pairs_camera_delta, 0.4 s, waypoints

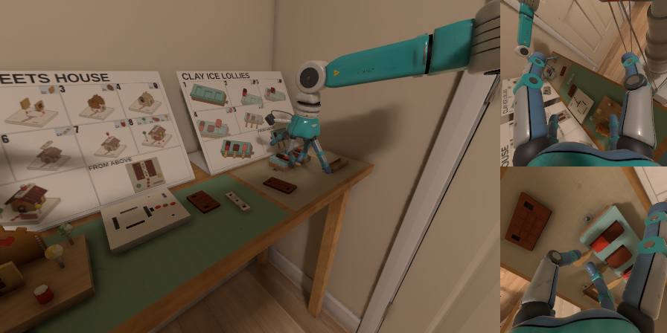R 130 -20 567, -8 86 50, 76 -28 59, 14, tips 0 -14 123, 96 0 108, 0 14 123, -96 0 109. L -258 -43 89, 80 38 47, 30 44 -85, 126, tips 0 73 123, 73 0 123, 0 -73 123, -73 0 123. Base. Camera 264, 0 -90 -43

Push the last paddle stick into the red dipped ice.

R: position x=+3 y=-26 z=-13 rotation rx=+1.5 ry=-0.4 rz=+0.9 grip=+36 thumb thumb_x=+0 thumb_y=-18 thumb_z=+0 index index_x=+0 index_y=+0 index_z=+0 middle middle_x=+0 middle_y=+17 middle_z=+0 ring ring_x=+0 ring_y=+0 ring_z=+0 | L: position x=+0 y=+0 z=+0 | base forward=+0 left=+0 turn_left=+0.0
